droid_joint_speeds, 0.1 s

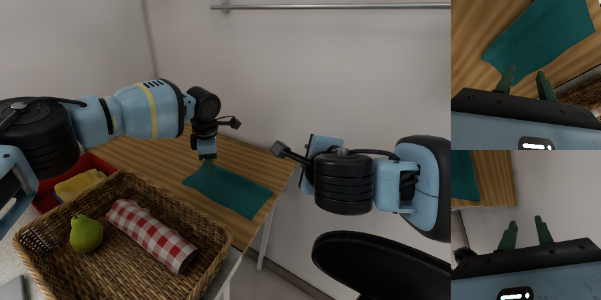R joints 124 32 -105 120 33 -82 14, 576 -113 1107, 89 -3 -45, 45 -9 89, 36. L joints 119 19 -105 63 101 -77 -33, 634 143 1000, 10 -4 -99, -96 -25 -9, 43. Torso joints 459. Base. Head 10 35. Camera 168 15 1393, 81 14 -57, 17 -99 0

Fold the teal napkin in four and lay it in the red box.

[0.04, 0.09, -0.12, -0.02, -0.53, 0.10, -0.11, 0.70, 0.03, -0.16, 0.00, 0.03, -0.03, -0.03, 0.72, 0.61, 0.000, 0.000, 0.000, 0.00, 0.00, 0.00]
